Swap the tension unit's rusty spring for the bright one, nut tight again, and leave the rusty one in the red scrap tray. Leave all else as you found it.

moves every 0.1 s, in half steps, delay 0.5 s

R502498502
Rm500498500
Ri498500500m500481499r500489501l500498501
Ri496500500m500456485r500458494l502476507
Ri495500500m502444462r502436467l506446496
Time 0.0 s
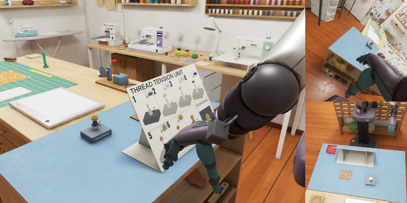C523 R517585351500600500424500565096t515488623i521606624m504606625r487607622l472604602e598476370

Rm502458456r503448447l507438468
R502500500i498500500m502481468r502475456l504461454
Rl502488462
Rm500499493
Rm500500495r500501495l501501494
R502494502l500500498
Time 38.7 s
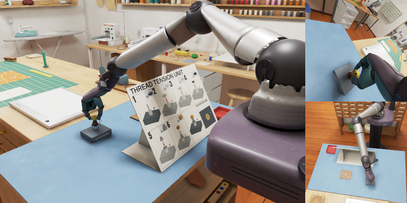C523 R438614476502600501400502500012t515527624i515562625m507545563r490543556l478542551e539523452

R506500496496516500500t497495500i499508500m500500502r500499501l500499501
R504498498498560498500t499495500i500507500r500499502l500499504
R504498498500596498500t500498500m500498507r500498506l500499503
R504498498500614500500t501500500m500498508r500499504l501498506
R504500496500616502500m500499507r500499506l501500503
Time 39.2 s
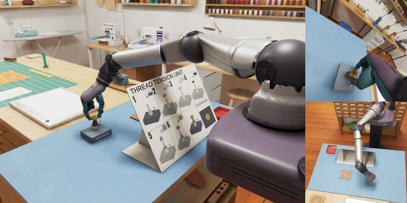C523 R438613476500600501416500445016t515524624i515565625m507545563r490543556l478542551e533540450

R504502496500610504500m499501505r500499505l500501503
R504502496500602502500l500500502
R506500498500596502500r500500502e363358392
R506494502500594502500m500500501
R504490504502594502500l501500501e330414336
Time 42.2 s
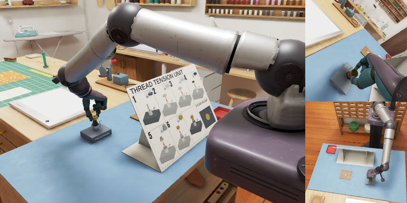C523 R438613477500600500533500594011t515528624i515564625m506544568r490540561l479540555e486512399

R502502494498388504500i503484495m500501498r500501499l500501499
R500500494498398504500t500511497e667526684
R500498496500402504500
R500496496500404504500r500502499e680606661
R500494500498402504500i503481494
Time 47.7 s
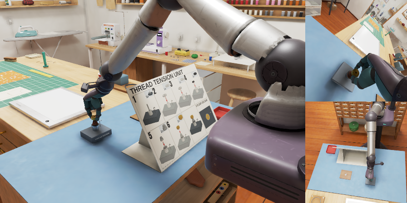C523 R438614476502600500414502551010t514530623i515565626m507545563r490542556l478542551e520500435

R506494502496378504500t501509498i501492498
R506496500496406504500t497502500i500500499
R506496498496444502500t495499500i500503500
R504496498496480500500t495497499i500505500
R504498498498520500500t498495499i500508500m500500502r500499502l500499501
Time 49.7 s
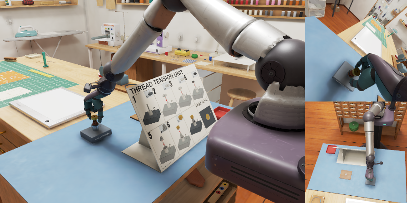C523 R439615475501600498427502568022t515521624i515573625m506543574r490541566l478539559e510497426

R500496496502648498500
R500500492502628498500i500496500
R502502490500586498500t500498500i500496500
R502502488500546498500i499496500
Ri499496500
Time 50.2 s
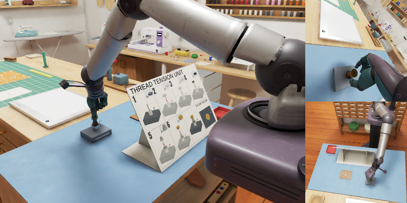C523 R439613477499600499503501600021t515521624i515572625m506543574r490541566l478539560e489505400

Ri500495500
Ri500495500
Rt501504500i501496499
Rt501510499i501490497m500500498r500500498l501500498
Rt501516497i502485495m501500497r500500497
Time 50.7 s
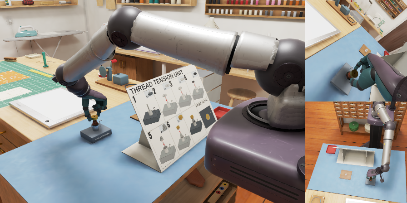C523 R438613477499600501556500583019t515521624i515567625m506543574r490541566l478539560e485519400

Rt501515497i502484495l501501497
Rt501514497i503483495m500500497r500500497l501500497
R502498498498476500500m500500497r500500497
R502498500498436500500i503482494m500500497l500500498e510440488
R500498500498396500500m500500497r499500497l500500498
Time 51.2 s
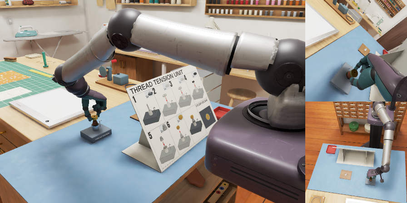C523 R439613477500600501557500582012t516527624i515564625m506543572r490541564l479539558e485519401

R500498498500370500500t501513496m500500497l500500498
R500500496500358500500
R502500494500354502500i502484495m500500497r500501498l500501498
R502500494500360502500
R502500492500374502500
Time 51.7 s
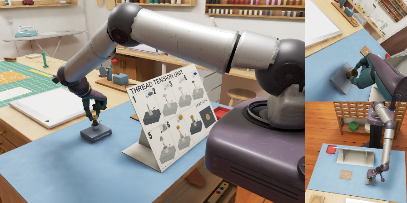C523 R438613477500600500535500594011t515527624i516563625m507543568r490540560l479540555e486513399

R502500492500388502500m500501499r500501499l500501499
R502500494498396502500e667522684
R502500494498402504500
R502498498498404504500t501510497m500501499r500501499
R502496500498402504500
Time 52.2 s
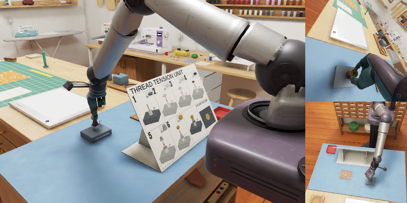C523 R438613477501600500447501585010t516528623i515564625m507543564r490541557l479541552e499497412

R502492502498396504500
R504492504498390504500t504511498i503482494
R504492504496378504500t505513497
R506494502496372504500t503512498i502488496
R506496500496390504500t499505499i500496499
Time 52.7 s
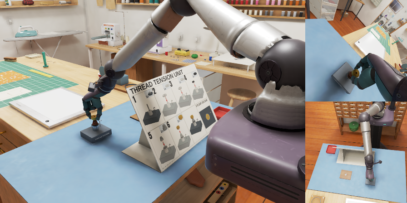C523 R438614476502600501406502533011t513529623i515564625m507545563r490542556l478541551e530508444

R506496498496422504500t496500499i500502500
R506498498498464502500t496498499i500504500
R504498498498498500500t497496499i500505500
R504498500500544498500t499495500i500509500m500500502r500498503l500499503
R502498500500584498500i500507500m500499506r500498506
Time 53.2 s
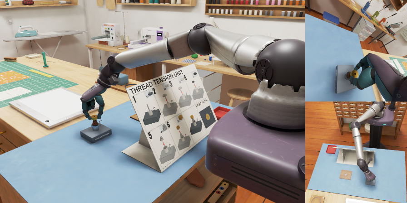C523 R438613476501600501409501459013t518526624i515562625m507545562r490542556l478541551e537537452

R504498500500608500500t501499501i500504500r500498506l501497504
R504500496500616502500m500500506r500500503l501499505
R504502494500614502500m499500506r500500502
R504502494500606502500r500500502
R506500498500598502500m500499504l500500502
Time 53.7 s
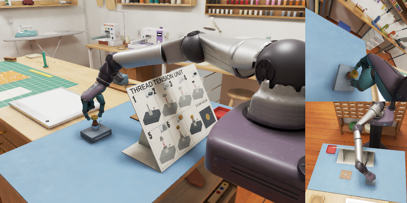C523 R438613476501600500408501460022t514521623i515572625m507545565r490541559l478540553e537537452

R506496502502594502500m500500502r500500502e349368374
R506492504502594502500r500500502
R502490506504596502500
R500486506504598502500e335470320
R498484508504612502500
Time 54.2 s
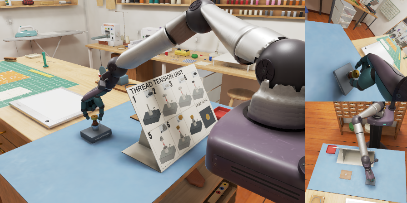C523 R438614475502600499405502531022t515521624i515573625m506544573r490540564l479539559e532510446

R498484506504626500500
R498488504504638500500
R496490500506644498500t500504500i500496500
R498494496504646498500t500505500
R500498494502642498500i500496500
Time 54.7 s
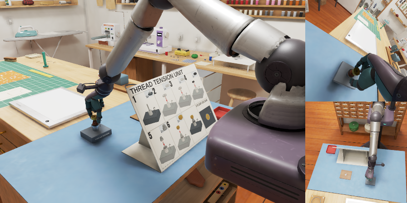C523 R439614476500600498442502582022t515521624i515573625m506544574r490540566l479539559e502497416

R500500490500608498500t500499500i499496500
R502502490500566498500i499496500
Ri500495500
Ri500495500
R504500496t500501500i500499500
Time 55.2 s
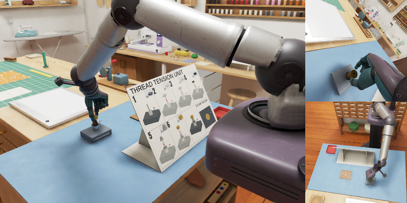C523 R438612478499600500531500595018t515524624i515569625m506544574r490540566l479539560e486511399

Rt501506499i501495498m500500499
Rt501512498i501489497m500500497r500500498l500500498
Rt502516496i503483495r500500497l501500497
R502498498500494500500t501514497m500500497
R502498498500460500500t501514496i503482494m500500497r500500497l501501497e506460494
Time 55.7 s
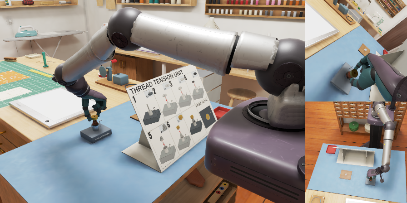C523 R438613477500600501557500582018t514522624i515566626m506544574r490540566l479539560e485519401

R500498498500418500500m500500497r500500497
R502498498498384500500m500500497l500500498
R502498498498364500500t501512497i502486496m500500497r500500497l500500498
R502498496500356500500t501514496i502485495m500500497l500500498
R502500494500356502500t501515496i502484495m500500497r500501497l500501498
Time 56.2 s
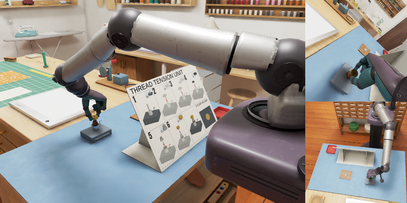C523 R438613477500600501553500585011t515528624i516564625m506544570r490540563l479539556e485518400

R502500494500366502500m500500497l500501498
R502502494498380502500
R502502494500392502500t500513496m500501498r499501499
R502500494500398502500e673540683
R502498496500402504500t500511497i503482494r499501499l500501499e683580675
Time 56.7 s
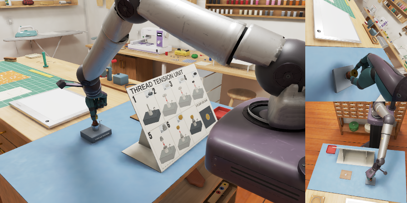C523 R438613477501600500473501596011t516528624i515564625m506544566r491540558l479540553e492500404

R500496498498404504500
R500494500498400504500
R502492504496394504500t504511498i503481494r500502499
R504492504496386504500t505513497
R506494504496374504500t505515496i503484495
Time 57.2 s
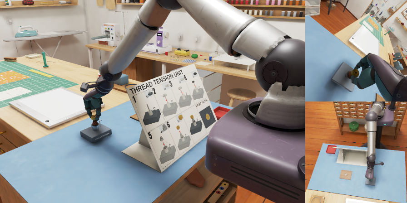C523 R438614476502600500415502552010t514530623i515566626m506545563r490542557l478541552e519500435

R506496502496376504500t501510498i501491498r500499500
R506498500496402504500t497502500i500499500r500499500
R506498498496438502500t496499500i500502500
R506498500498476502500t496497500i500504500
R504498498500514500500t498495499i500508499m500500502r500500502l500499501
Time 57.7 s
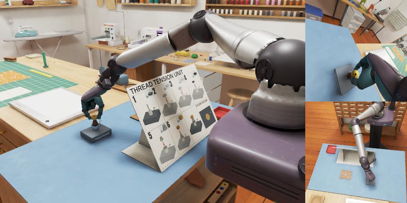C523 R438613476502600501401502484012t516526624i515562625m506545563r490543556l478542551e540530453

R504498500500562500500t500495500i500509500r500499504
R504498500500598500500t501498500i500506500m500498507l501498505
R504498498500614500500m500498508r500498506l501499504e550398513
R504500494500616502500m500499508r500500504l501498504
R504502494500610502500r500500504l501498503
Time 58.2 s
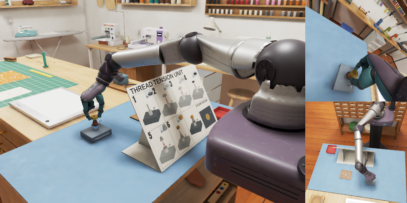C523 R438613476500600500416500446018t514523624i515567625m506545563r490542556l478542551e533540450

R504502494500600502500r500500502
R504500498500594502500m500500501r500500502l500500502
R504496502500590502500r500500502
R504490506502592502500r500500502
R502486508504596502500l500501501e325444319
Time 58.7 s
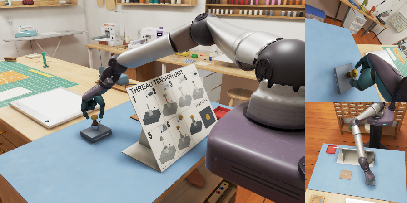C523 R438613476502600500401502511022t515521624i515573625m506543573r490541563l479539557e539520451

R500484508504602502500
R498484506506616502500
R498486504506630500500
R496488502506640500500
R496490500504646500500t501505500i500496500
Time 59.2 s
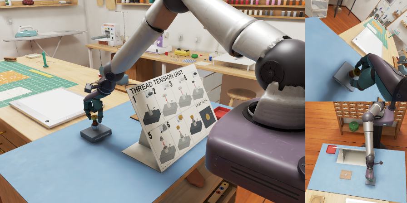C523 R439615475501600498425503566022t515521624i515573625m506543574r490541566l479539559e511497427

R498496496502646500500
R500500492502634498500t500505500
R502502490500596498500t500499500i499496500
Ri499496500
Ri500496500
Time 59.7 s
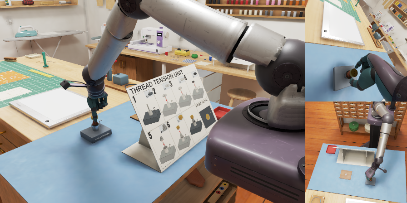C523 R439613477499600499499501600021t515522624i515572625m506543574r490541566l479539559e489504400

R504500494498508498500i500495500
Ri500497500
Rt501505499i501496499r500500499
Rt501511498i502490497m500500498r500500497l500500498
Rt501517496i502485495m500500497l501500497
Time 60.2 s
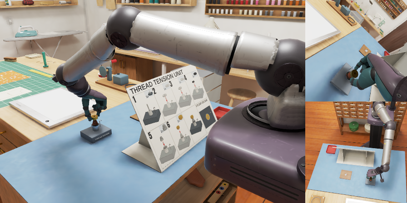C523 R438613477499600501556500583017t515522624i515566625m506543574r490541566l479539559e485519400

Rt501515497i502484495m500500497r500500497
R502498498500486500500i502483495m500500497r500500497l501501497
R502498500500444500500m500500497r500500497e508446488
R502498500500400500500t501513496m500500497r500500497l500500498
R502498498500366500500i503484495m500500497r500500497l500500498
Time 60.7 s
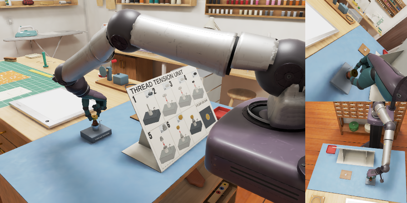C523 R439613477500600500557500582011t515528624i516565625m507543572r490541564l479539558e484520400

R502498496500364500500t501510498i502489497m500500497l500500498
R502494494500400502500t501512497i502487496m500500497r500501497l500501498
R500494494500442502500t500514496i502486495m500500497l500501498
R500494496t500514496i503484495m500501498
Ri503483494m500501498r499501499l500501499
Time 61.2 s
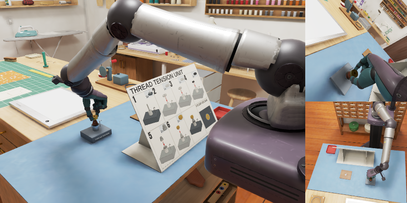C523 R438613477500600500521500598011t515528624i515563625m507543568r490540560l479540554e486509398

hold
Rm500501499r499501499
hold
hold
R502498498t500508498i502488497
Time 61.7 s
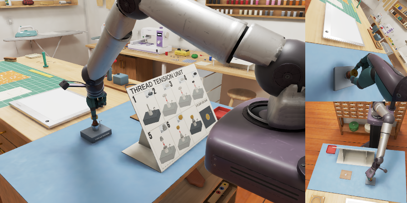C523 R438613477501600500476500597011t516529624i516565625m507544564r490541557l478541551e491501401

R502500498t500502500i500497500
R502500498500510502500t500498500i500502500
R500500498500524500500t500496500i500503500
R502500500500558500500t500494500i500505499m500499501r500500501l500500501
R502500502500594500500t499503501i500498500m499498512r501498510l501497509
R502500500500622500500t499504501i500499500e466592493
R502500498500630500500i501500500
R504498496500600500500t500503499i500496499l500500502
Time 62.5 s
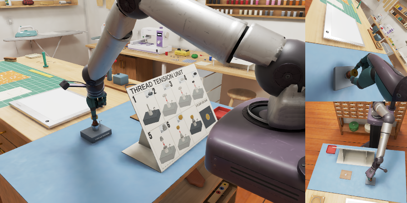C523 R438613476500600500480500598014t516527624i515568626m507545563r490542556l478542551e490501400

R506498496500562500500t501509497i501490497m500501498r500500498l500501498
Rt502515495i502483495m500500497r500500497l501500497
Rt502516495i502484495m500500497l501500497
Rm500500497r500500497l501500497
Rt501514496i502484496m500500497r500500497
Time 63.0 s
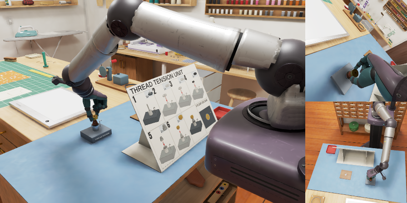C523 R438613477500600500546500589013t515528625i516568625m506543574r491540566l479539560e485516399

R504496500500492500500m500500497l500500498
R504496502500456500500m500500497r499500497l500500498
R502498502500414500500
R502496500500380500500i502485495m500500497r500501497l500501498
R502498498500364500500
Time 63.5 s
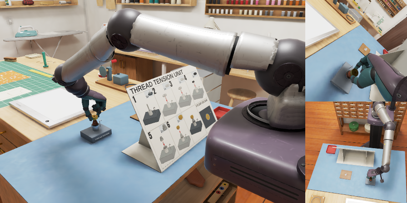C523 R438613476500600500557500582009t515530624i515566625m506543570r491540562l479539556e485519400

R502498498500356500500t501516495m500500497r500501498l500501498
R502498496500356502500
R502498496500368502500
R502500496500382504500t500516495m500501499r500501499l500501499
R502500496500392504500
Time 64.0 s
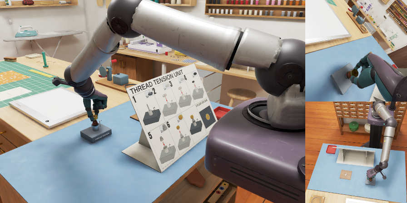C523 R438613477500600499508501600010t515529624i516564625m506543565r490541558l479540553e487507398

R500498496500400504500e677540687
R500496498498402504500t501513496m500501500r499502499e685580677
R500494500498404504500
R500494502498398504500
R500492502498392504500
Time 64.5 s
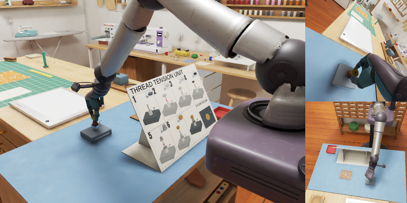C523 R438614476502600500430501572009t514531623i515566625m506544563r490542556l478541551e506496421

R502492504496384504500t505514496
R502492502496374504500
R504496500496380504500t502509498i501493498
R504498496494406504500t498502500i499500500
R504500496496442502500t497499499i500503500
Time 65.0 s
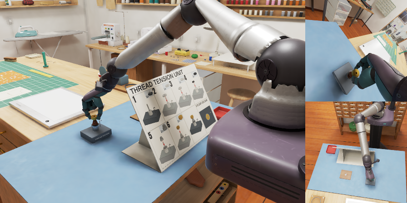C523 R438614476502600501401502513011t512529623i515564625m506545563r490543556l478542551e537516450

R504500496496480500500t497497499i500505500
R504500496498520500500t498497499i500505500e518500510
R506500496498564500500i500503500
R506498498498598500500
R504496498498614500500t500499500m500499502r500499501l500499501
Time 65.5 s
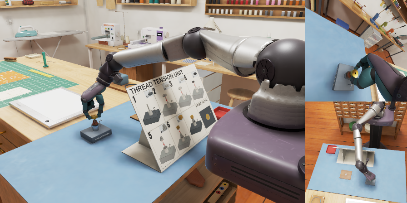C523 R438613476500600501415501447013t514526624i515565625m506545563r490543556l478542551e533538450

R504500496500618502500t502498501i500502501m500499505r500499502
R504502494500612502500m500498507r500498506l501498505
R504502496500604502500t502499501m500499507r500499504l501499504
R506498500500598502500t502499500i500501500m500500506r500497504
R504494504502596502500m500500502r500499505l500500502e334386354
